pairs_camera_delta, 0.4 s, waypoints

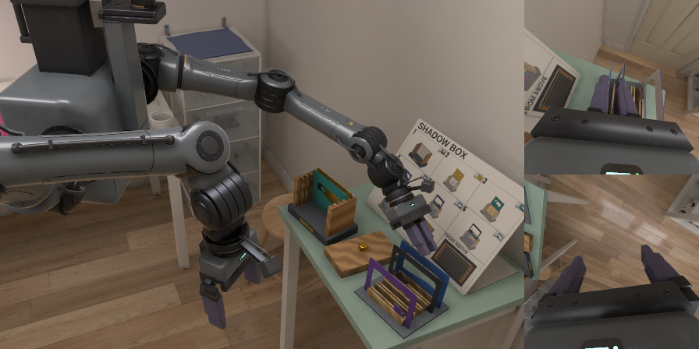R -44 202 835, 7 80 60, -52 54 -66, 94. L 392 176 1202, 43 89 -17, -83 32 -45, 16. Base. Camera 999, 1 -81 -59

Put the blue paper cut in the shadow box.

R: position x=+0 y=+0 z=+0 rotation rx=+0.1 ry=+0.0 rz=+0.0 | L: position x=+1 y=+16 z=+14 rotation rx=+0.1 ry=+0.0 rz=-0.2 | base forward=+0 left=+0 turn_left=+0.0
